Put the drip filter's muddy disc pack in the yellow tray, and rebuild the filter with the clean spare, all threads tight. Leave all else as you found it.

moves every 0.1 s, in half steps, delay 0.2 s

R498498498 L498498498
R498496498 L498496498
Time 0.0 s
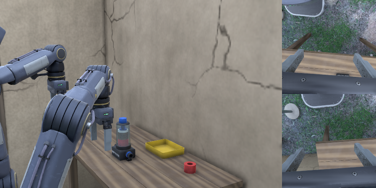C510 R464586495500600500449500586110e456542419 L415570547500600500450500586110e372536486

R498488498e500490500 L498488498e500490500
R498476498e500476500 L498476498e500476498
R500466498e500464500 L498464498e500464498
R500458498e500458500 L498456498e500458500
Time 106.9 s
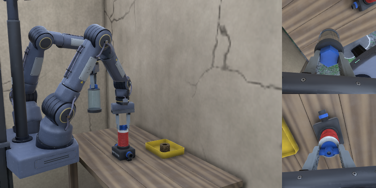C510 R475609620500600501402501481041e454496568 L431564670500600500492500400037e381496611

R500498502500618502500
R500498502500618502500
R500498502500620500500e475492527
R500498500500622500500
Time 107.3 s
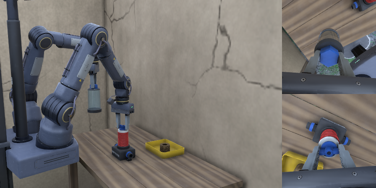C510 R475609620500600500415500553041e450494572 L431564670500600500492500400037e381496611

R500498500500620500500
R502498500500622500500
R502498500500620500500
R502498500500620500500
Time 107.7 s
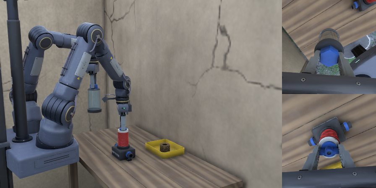C510 R475609621500600500495500600041e444493577 L431564671500600500492500400037e381495611

R502498498500618498500
R502498498500618498500
R500498498500622498500
R500498498500622498500
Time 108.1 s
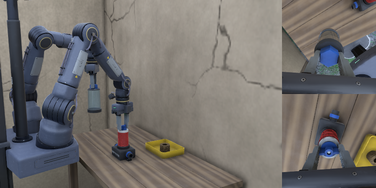C510 R475609621500600500571500570041e439492583 L431564671500600500492500400037e381496611

R500498498500622498500
R500498498498620500500
R500498498498616500500
R500498498498598500500
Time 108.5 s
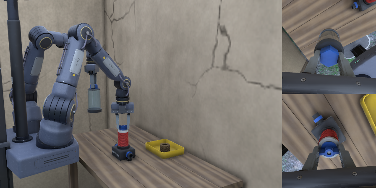C510 R475609621500600500600500490041e432492590 L431564670500600500492500400037e381495611

R498498498498578500500
R498498498498556500500e470514533
R498498498498542500500e470516535
R498498498500524498500
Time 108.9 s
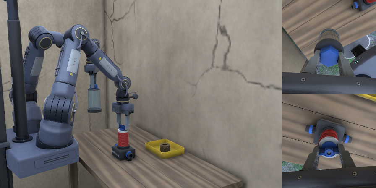C510 R475609621500600500577500436041e425494598 L431564670500600500492500400037e381495611

hold
hold
R498498498498520500500e479514528
R498498498498534500500e465526547
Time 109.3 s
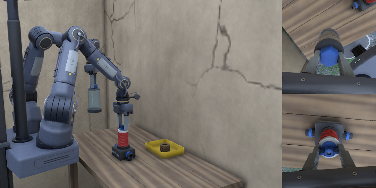C510 R475609621500600500564500423041e422496602 L431564670500600500492500400037e381496611

R498498498498528500500
hold
hold
hold
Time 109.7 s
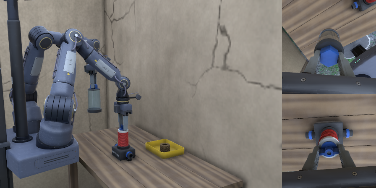C510 R475609621500600500552500415041e418499607 L431564671500600500492500400037e381496611

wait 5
R498498498500504500535
hold
hold
hold
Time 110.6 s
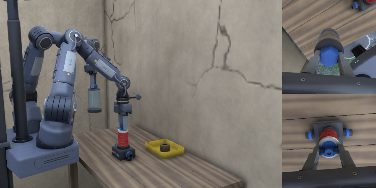C510 R475609621500600500551500414041e417499607 L431564670500600500492500400037e381496611

R498498498
hold
hold
R498498500
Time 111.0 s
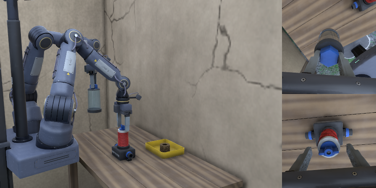C510 R475609621499600500550500414076e417499607 L431564670500600500492500400037e381496611

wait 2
R498470498500490498500e485492490
R502440496500478498500e481478470 L500498496
R518430482500468500500e499470454 L517498476
R540440462500462502500e527474451 L537498454
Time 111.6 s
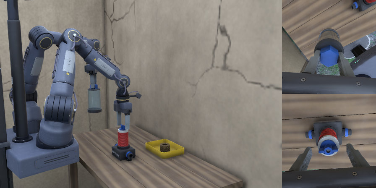C510 R475605620500600500554500416076e416499607 L432564671500600500492500400037e381496611

R564460443500460500500 L557498434
R578476432500460500534 L564498424
R582486428500462500500 L567498421500500500500
R582490426500462500500 L569498421
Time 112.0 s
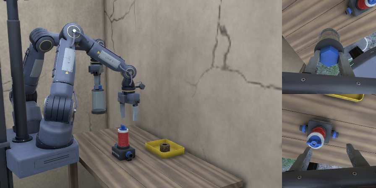C510 R483595614500600500572500431076e420493596 L438564663500600500492500400037e383498607

R580490428500460500500 L567498421e526526481
R584490427500460500500 L567498419e528528483
R584490429500460498500 L567498421e532530487
R582490428500460498500 L569498421e537534490
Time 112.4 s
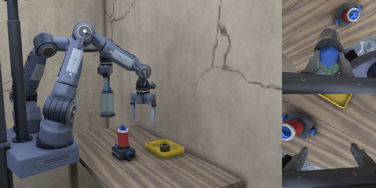C510 R503592597499600500590501457101e435493588 L455564644500600500492500400037e388504601

R580490430500460500500 L567500423e539536494
R578490432500462500500 L562504426e539536496
R567492441500466498500 L546516445e532532497
R551492455500474498500 L528524465e523524496
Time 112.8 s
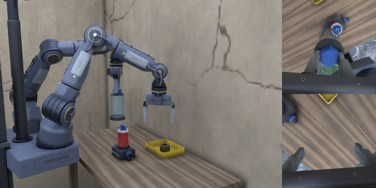C510 R520591582499600500599501484110e449496581 L469564627500600500492500400037e395511599

R527494475498484500500 L510516485e512512497
L500504496e506504501
R498498502500500498500
hold
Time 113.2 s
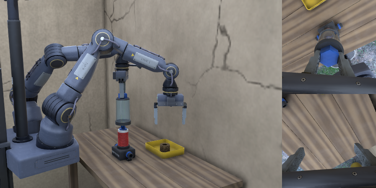C510 R530590573499600499600501500110e458500578 L475568620500600500492500400037e400516598

hold
R496498500500500500500
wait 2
L496498502
hold
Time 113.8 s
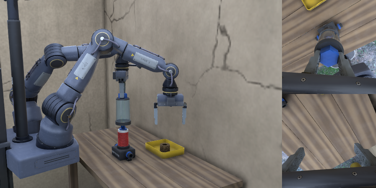C510 R530590573500600500600500500110e458500578 L475568620500600500492500400037e400516598

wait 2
L496520502
L496546504
L496562502
L496564500
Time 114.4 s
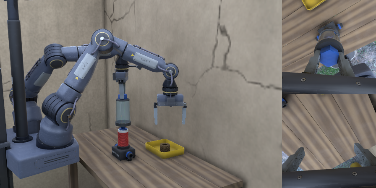C510 R530590573500600500600500500110e457500578 L475571621500600500492500400037e400516597

L496564500
L496564502
L498564502
L498562502
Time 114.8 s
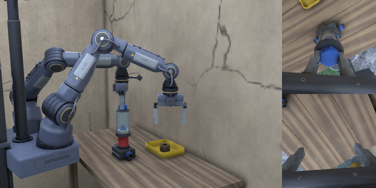C510 R530590573500600500600500500110e458500578 L475583621500600500492500400037e401520594

L496548500
L496532500
L496512500
hold
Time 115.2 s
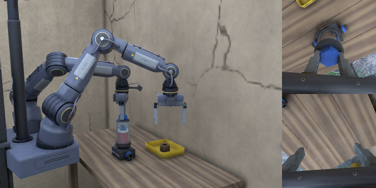C510 R530590573500600500600500500110e457500578 L475596621500600500492500400037e403525591

L498500502
hold
L498500502500506500500
L498500502500544500500e500488514
L498500502500588500500
L498500502500612500500
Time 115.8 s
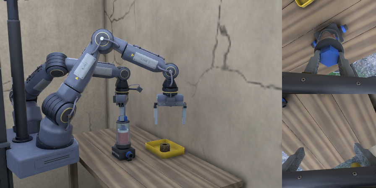C510 R530590573500600500600500500110e458500578 L475597621500600500492500400037e403525591

L498500502500614500500
L498500502500616500500e499476528
L498500502500618500500
L498500502500616500500
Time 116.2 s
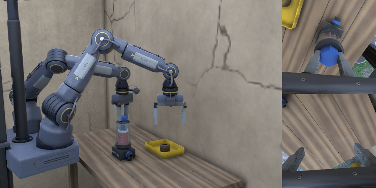C510 R530590573500600500600500500110e458500578 L475597621500600500429500430037e403521595

L496500502500618500500
L496500502500614500500e501480532
L496500502500614500500e502488522
L496500502500614500500e501498506
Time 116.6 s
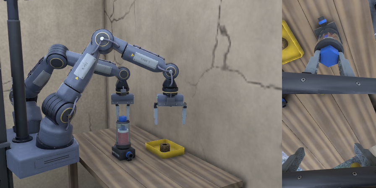C510 R530590573500600500600500500110e458500578 L475598621500600500400500507037e402516601

L496500502500614500500e502500502
L496500502500614500500e502502500
L496500502500618500500e502504498
L496500502500614500500e502502502
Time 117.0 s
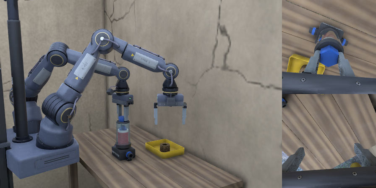C510 R530590573500600500600500500110e458500578 L475598621500600500436500577037e402514604

L496500502500616500500e502502500
L496500502500616500500e502502498
L496500502500614500500e504500502
L496498502500614500500e504502500
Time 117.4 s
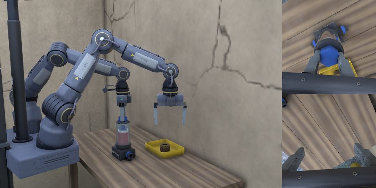C510 R530590573500600500600500500110e457500578 L475598621500600500515500599037e402514604

L496498504500616500500e502504498
L496498504500616500500e502502502
L496498504500614500500e504502502
L496498504500616500500e504504498
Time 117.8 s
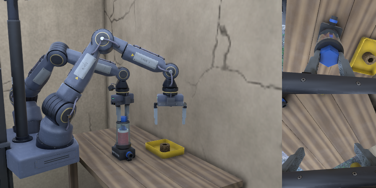C510 R530590573500600500600500500110e458500578 L475598621500600500576500565037e402514604

L496498504500608500516
L496498504500570500500e504500504
hold
L498498504500504500500
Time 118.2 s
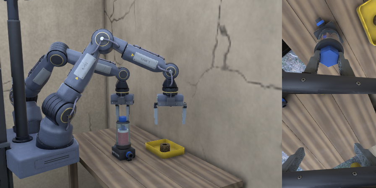C510 R530590573500600500600500500110e457500578 L475598621500600500598500479037e402514604

hold
hold
L496498498
hold
